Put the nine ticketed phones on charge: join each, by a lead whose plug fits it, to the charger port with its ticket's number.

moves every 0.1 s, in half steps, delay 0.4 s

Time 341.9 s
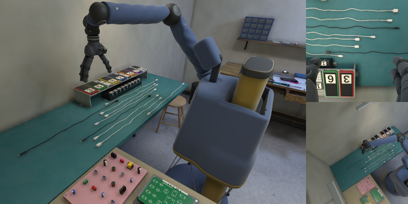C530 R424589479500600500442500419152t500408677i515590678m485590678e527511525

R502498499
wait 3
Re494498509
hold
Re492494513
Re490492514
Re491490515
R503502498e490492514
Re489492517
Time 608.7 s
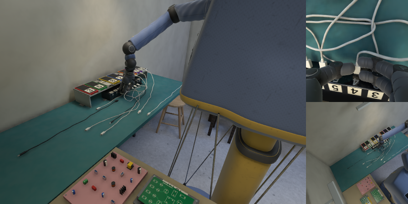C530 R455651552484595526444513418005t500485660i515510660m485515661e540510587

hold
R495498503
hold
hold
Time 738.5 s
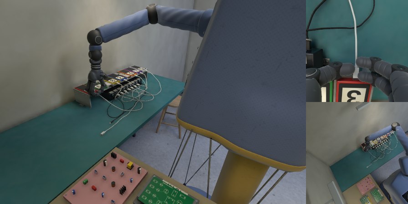C530 R412635502495600493450491414003t500484658i515507660m485512659e501512564

hold
hold
R497498500t500511494i500491495m500492496e500494500
R501498496t500505497i500499497m500497498
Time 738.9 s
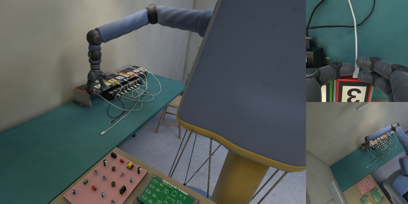C530 R411635502495600493450491414003t500484658i515507660m485512659e501512563

R502496494t500499499i500508499m500503500
Rt500496501i500511500m500506501
R504488495i500511501m500506501
R508476491500498500500t500496501i500506501m500505501
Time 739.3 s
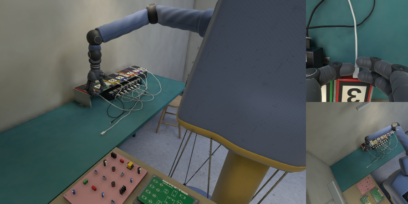C530 R411635502495600493450491414003t500484658i515507660m485512659e501511563

R515466482500492500500t500499500i500502500
R523462472500484500500m500501500
R530464460503470500500m500499500
R535474451503460500500
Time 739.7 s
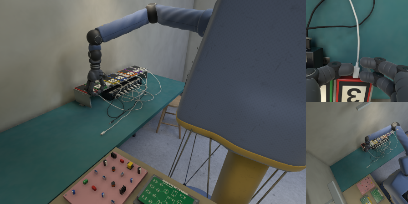C530 R411633502495600493450491414014t500481659i515518660m485518660e501510564

R539488444503452500500e486476483
R542496444504446501500e483480480
R540502442504444501500e484488484
R542510444504444501500e483494483
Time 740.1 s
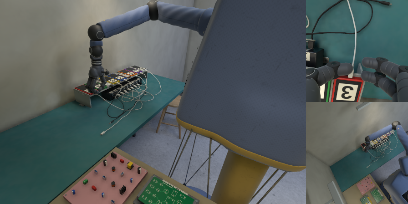C530 R417626495495600493466492406016t500480658i515518660m485519660e501504563

R541514448503444503500e484498484
R538514451503444503500e484498484
R537518452503444503500e483500483
R537524452502444504500e484504484
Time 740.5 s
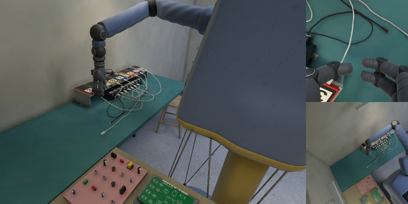C530 R424626485497600495501495400015t500480658i515518660m485518660e499500560

R538528454502444504500
R537532458502446504500
R536540462500450503500
R532546467500456503500
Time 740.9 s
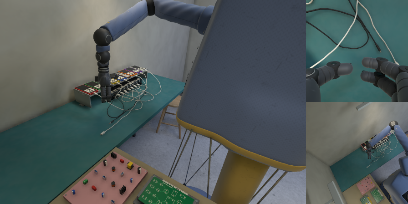C530 R433630474496600496544498410015t500480658i515518660m485518660e495499556

R526548475500466503500
R518546484499478502500e491528492
R512536489499488502500e494522495
R508522494500494500500e499520502
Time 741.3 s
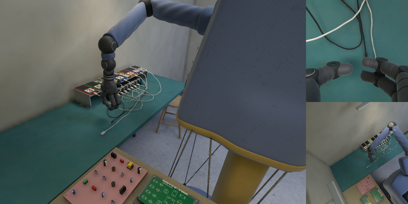C530 R441638465495600496576501436015t500480658i515518660m485518660e491502552

R504510495
hold
hold
hold
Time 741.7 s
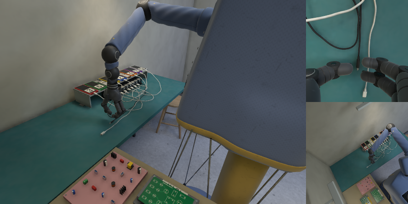C530 R445649461495600495588502452015t500480658i515518660m485518660e488508550

R498506496
R497516497
R497524497
R497526497502502501500
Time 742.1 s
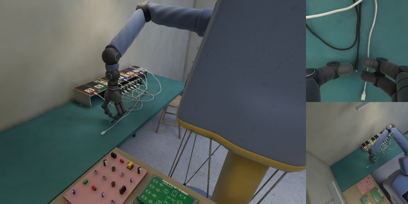C530 R446650461495600494588502452015t500480658i515518660m485518660e488509550

R500522497
R500516497
R501510498
R501506498
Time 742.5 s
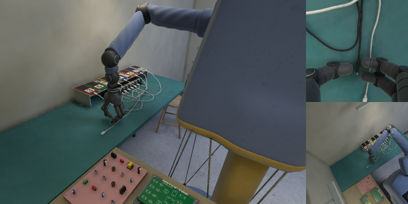C530 R445655461495600495588502452015t500480658i515518660m485518660e487513549

hold
hold
Rt500504500i500496500m500496500
Rt500505500m500495500
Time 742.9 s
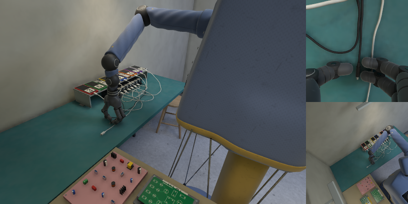C530 R444658461495600495588502452015t500480658i515518660m485518660e487515549

R501500498i500495500m500495500
Rt500504500i500495500m500495500
Rt500503500i500495500m500499500
Rt500503500i500495500m500501500
Rt500504500i500495500
